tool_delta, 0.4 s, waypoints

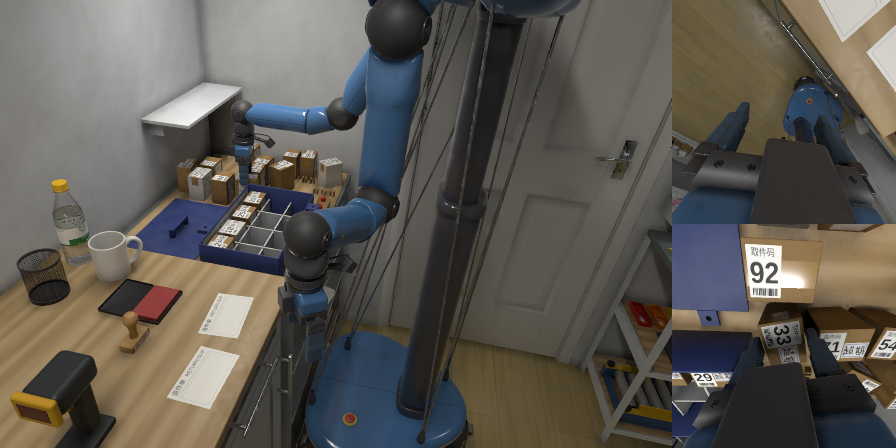R -259 729 1427, 0 100 1, -1 -1 100, 62. L -19 639 624, 0 100 0, -38 0 93, 94. Base. Camera 1639, 3 53 85, 100 -6 0

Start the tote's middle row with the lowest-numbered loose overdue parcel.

R500500502501500500491 L500500500 B500500500
